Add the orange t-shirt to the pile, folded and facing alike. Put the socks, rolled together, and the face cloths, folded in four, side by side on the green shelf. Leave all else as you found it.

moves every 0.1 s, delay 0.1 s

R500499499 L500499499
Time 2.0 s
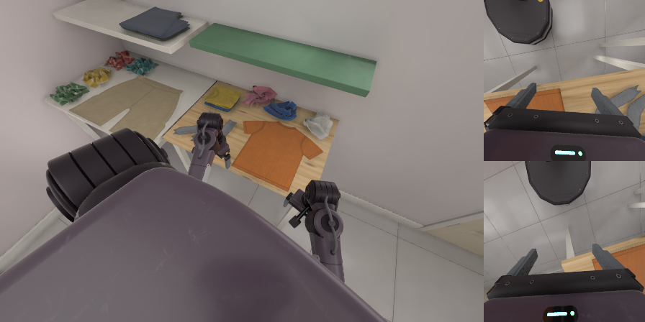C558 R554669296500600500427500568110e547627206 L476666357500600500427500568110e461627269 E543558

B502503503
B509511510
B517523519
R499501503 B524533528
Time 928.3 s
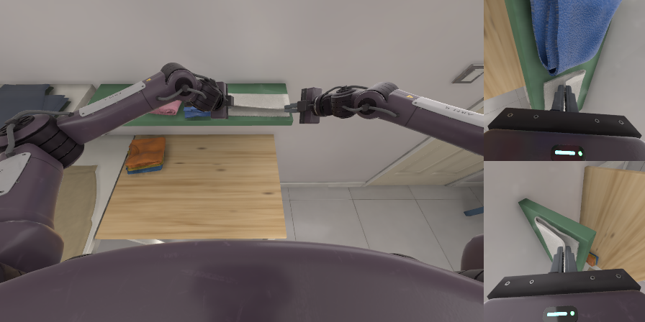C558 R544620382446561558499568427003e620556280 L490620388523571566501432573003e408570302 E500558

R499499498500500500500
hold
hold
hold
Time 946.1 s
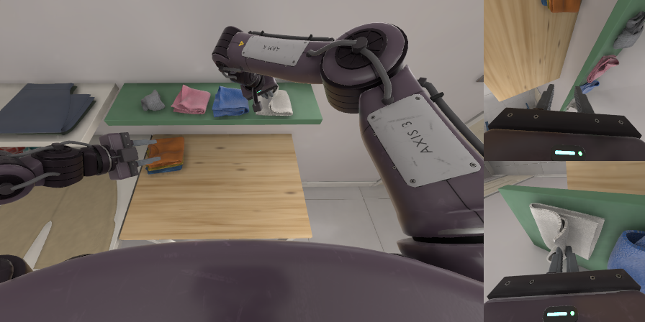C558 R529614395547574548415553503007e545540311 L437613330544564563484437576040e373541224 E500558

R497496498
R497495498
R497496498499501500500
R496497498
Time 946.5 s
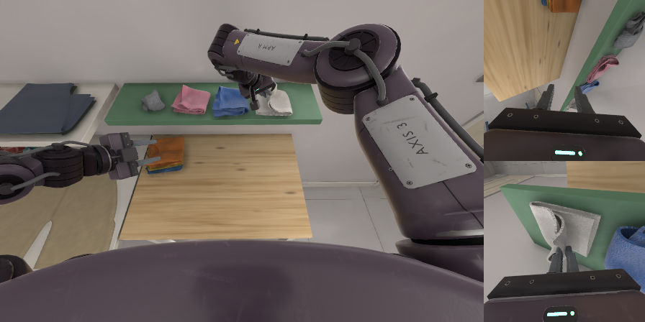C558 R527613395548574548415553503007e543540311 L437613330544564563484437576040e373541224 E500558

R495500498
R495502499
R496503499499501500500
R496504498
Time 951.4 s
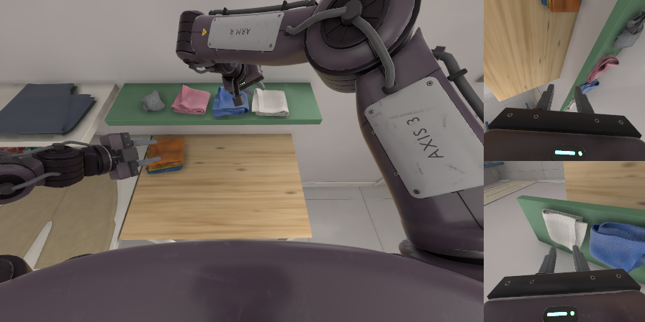C558 R516600384549574546415553503032e534527305 L437613331544564563484437576040e373541224 E500558

hold
hold
R502498499
R501499499
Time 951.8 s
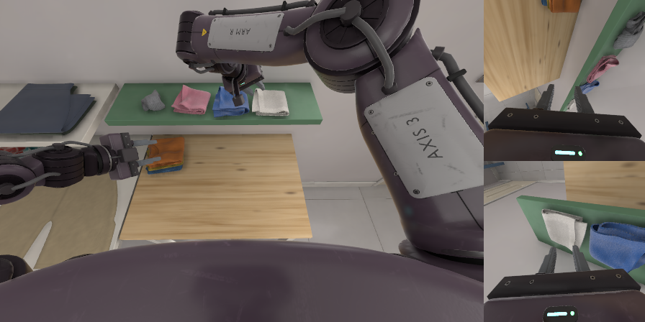C558 R516600384549575545416553503032e534527305 L438613330544564563484437576040e373541224 E500558

hold
hold
hold
R505498493501498501508
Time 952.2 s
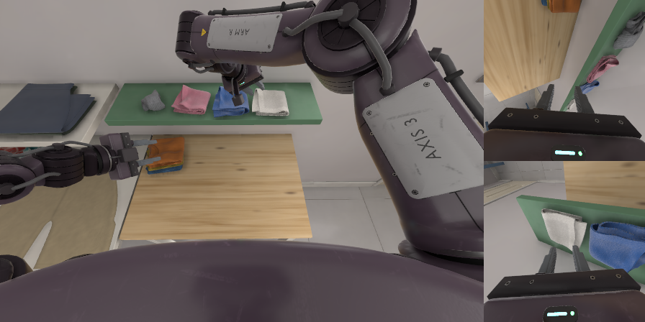C558 R516600384549575545416553503032e534527305 L438613330544564563484437576040e373541224 E500558

R509496488502496503500
R512495484502494505500e531478499 L502499498
R513496482502493506500e534478497 L502499498500500500500
R514496480502493506500e538481496
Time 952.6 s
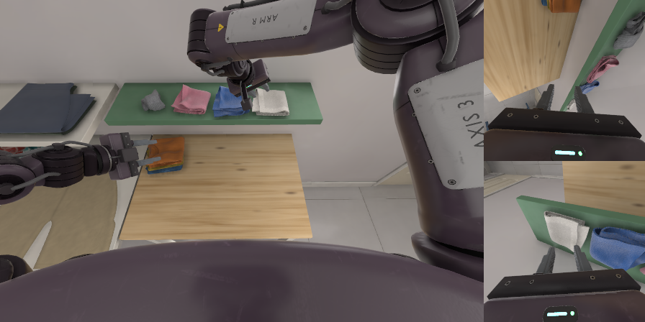C558 R519599379542575551413549498040e544520305 L438613330544564563484437576040e373541224 E500558

R515497479503492506500
R516498477503491506500
R518498476503491507500
R521499475503490507500
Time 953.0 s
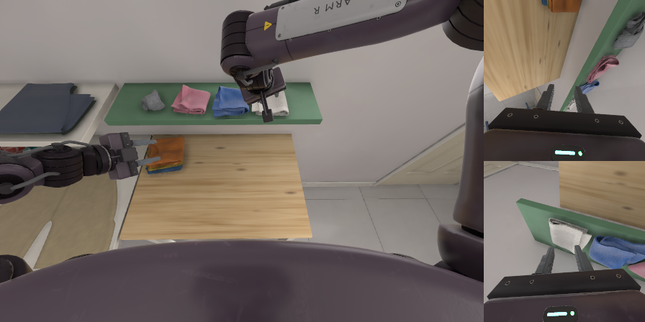C558 R525598370528576559410541489040e563512302 L437613330544564563484437576040e373541224 E500558

R522500475503490507500
R524501474502491507500
R524502474502491507500
R525505474503491507500e560524477
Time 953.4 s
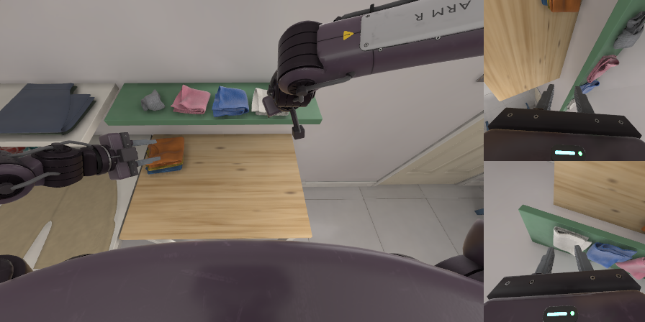C558 R534598360510576565408532477040e586511295 L437613331544564563484437576040e373541224 E500558

R526506475503491506500e563533471
R528508476503491506500e561537461
R528509476503492507500e559546451
R528509476502492507500e552551442
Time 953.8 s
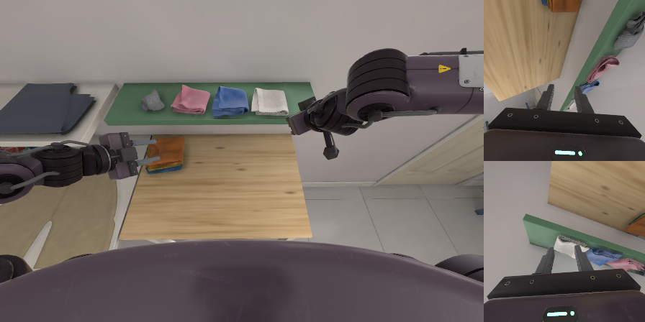C558 R545601349494573569409524466040e613523281 L437613331544564563484437576040e373541224 E500558

R527509477502492506500e542553432
R525510478503493505500e529555429
R524511480503493505500e516551429
R523510483503494505500e504538434
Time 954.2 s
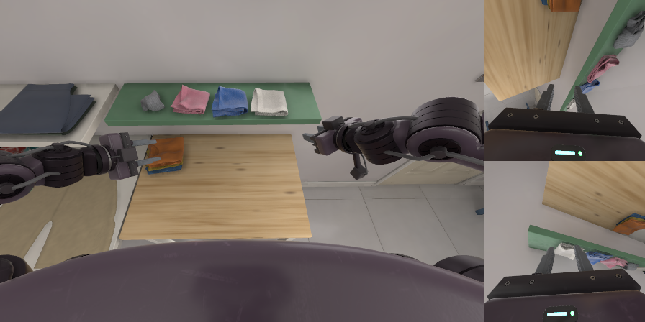C558 R556606340479569570412518456040e631547253 L437613331544564563484437576040e372541225 E500558

R521509485502494504500e498530443
R520509486502495503500e493521453
R515507490502496503500e493514465
R509505493
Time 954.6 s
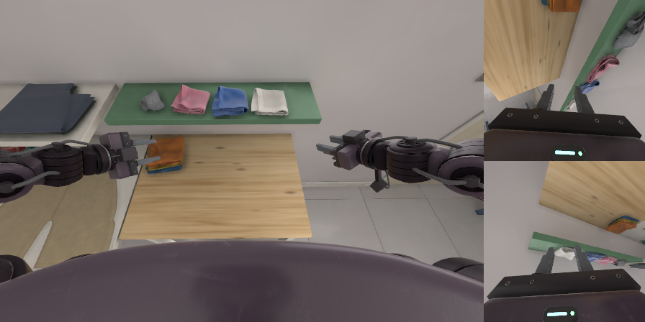C558 R565610334469565570415514450040e631560227 L437613331544564563484437576040e372541225 E500558

hold
hold
hold
hold
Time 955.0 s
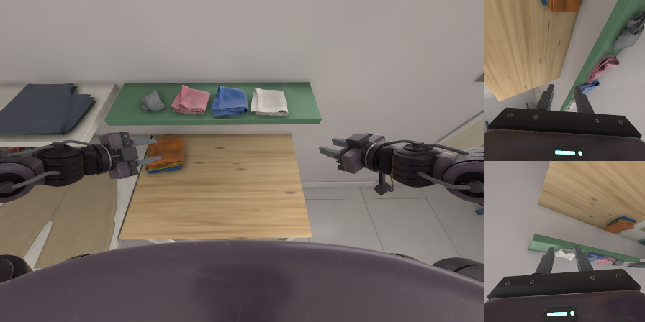C558 R566611333468564570415513449040e630563222 L437613331544564563484437576040e372542225 E500558

hold
hold
R499500499
hold
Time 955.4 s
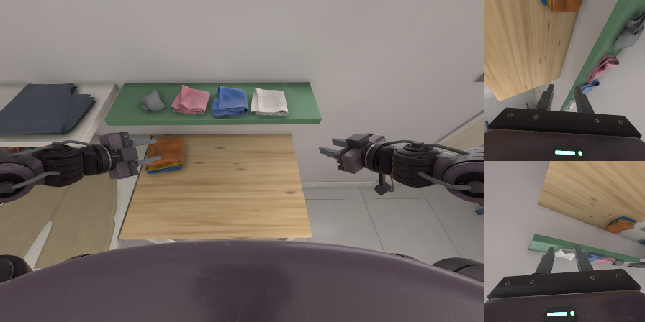C558 R566611333468564570415513449040e630563222 L437613331544564563484437576040e372541225 E500558

hold
hold
hold
R500499498
hold
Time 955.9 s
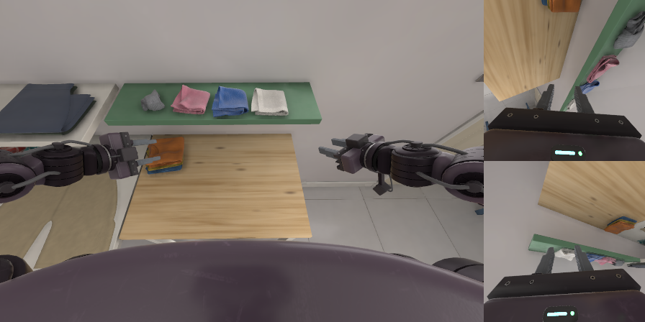C558 R566611333468564569415513449040e630562222 L437613331544564563484437576040e372541225 E500558

hold
hold
hold
hold
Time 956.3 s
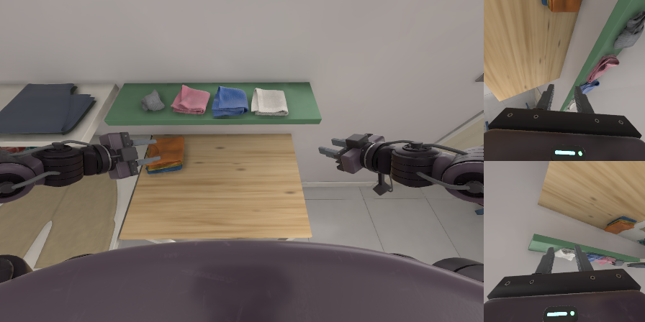C558 R566611333468564570415513449040e630562222 L437613331544564563484437576040e372541225 E500558

hold
hold
hold
hold
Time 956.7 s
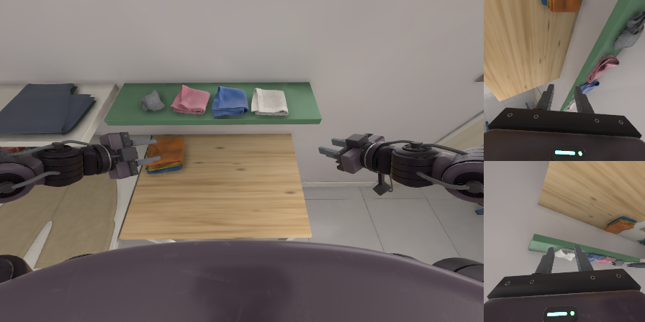C558 R566611333468564570415513449040e630562222 L437613331544564563484437576040e372541225 E500558

done
